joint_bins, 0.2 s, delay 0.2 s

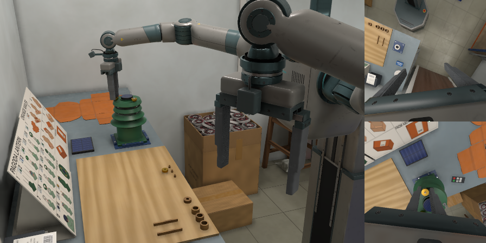R joints 102 63 -111 57 -80 85 22, 621 -683 230, -1 0 -100, -50 -87 0, 28. L joints 126 72 -99 106 -72 110 -111, 478 477 438, 0 0 -100, -54 84 0, 128. Torso joints 764. Base. Camera 748 1001 770, -24 -90 -38, -96 27 -2

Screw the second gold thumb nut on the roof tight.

126 128 132 127 127 130 63 57 128 128 128 128 128 128 128 255 128 128 128 128
